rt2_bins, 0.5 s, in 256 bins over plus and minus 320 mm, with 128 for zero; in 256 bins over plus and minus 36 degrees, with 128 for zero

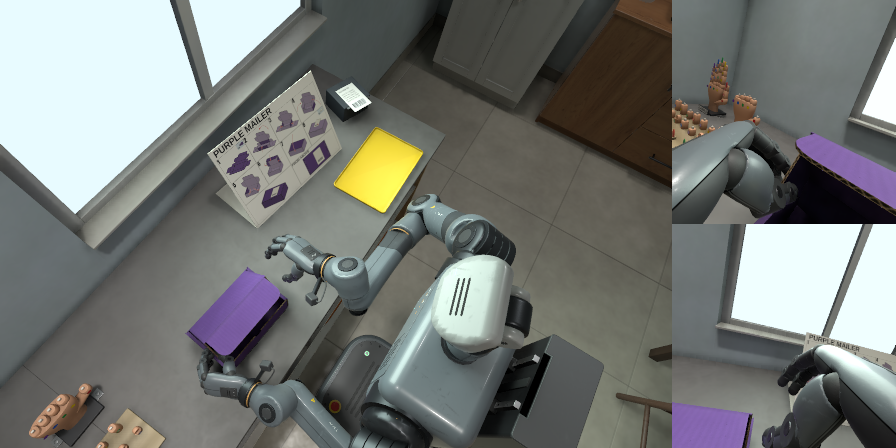R 456 -18 239, 41 28 -87, 88 -36 30, 51, tips 16 13 124, 27 81 125, 6 81 125, -16 81 121. L 483 235 122, 73 -43 -54, -59 -78 -19, 2, tips 18 -35 123, 24 -57 125, 6 -50 124, -13 -54 120. Camera 189 248 1232, 19 -40 -90, -83 -55 6

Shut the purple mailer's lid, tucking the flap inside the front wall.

0 141 174 125 68 165 168 118 128 128 128 128 128 128 128 128 128 128 128 128 128 128 128 128 128 128 255 128 128 128 128 128 128 128 128 128 128 128 128
